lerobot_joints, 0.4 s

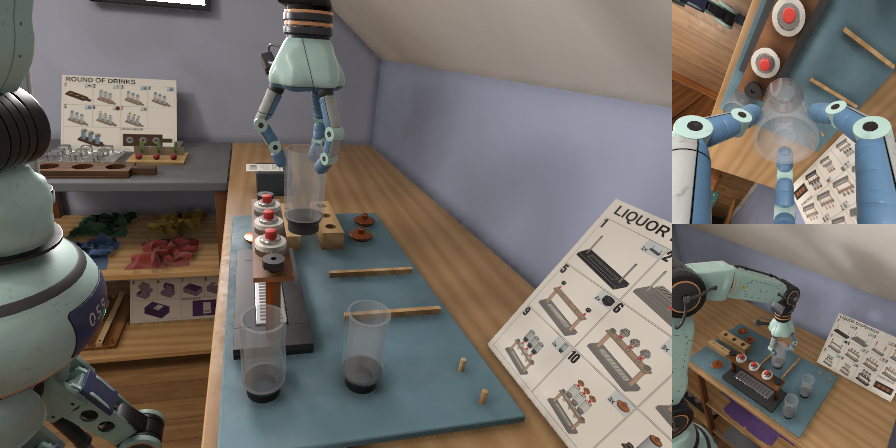R joints 14 4 104 2 64 -14, 406 -98 304, 1 -1 -100, 100 -1 1, 50, tips 0 -32 146, 30 17 147, -28 18 146. Torso joints 284. Base. Camera 328 -634 449, 21 89 -41, 98 -20 7
{"j1.pos": 13.8, "j2.pos": 4.1, "j3.pos": 104.4, "j4.pos": 1.6, "j5.pos": 63.8, "j6.pos": -14.0, "grip.pos": 35, "thumb_x.pos": 0.0, "thumb_y.pos": -31.6, "thumb_z.pos": 146.1, "index_x.pos": 29.5, "index_y.pos": 17.4, "index_z.pos": 146.6, "middle_x.pos": -28.5, "middle_y.pos": 17.7, "middle_z.pos": 146.2, "t1.pos": 284.3, "forward.pos": 0.0, "left.pos": 0.0, "turn_left.pos": 0.0}

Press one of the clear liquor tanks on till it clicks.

{"j1.pos": 12.9, "j2.pos": -2.2, "j3.pos": 112.9, "j4.pos": 1.6, "j5.pos": 62.3, "j6.pos": -13.2, "grip.pos": 25, "thumb_x.pos": 0.0, "thumb_y.pos": -0.2, "thumb_z.pos": 131.1, "index_x.pos": -9.8, "index_y.pos": -5.1, "index_z.pos": 121.4, "middle_x.pos": 9.3, "middle_y.pos": -5.5, "middle_z.pos": 122.1, "t1.pos": 284.3, "forward.pos": -0.1, "left.pos": 0.0, "turn_left.pos": 0.0}
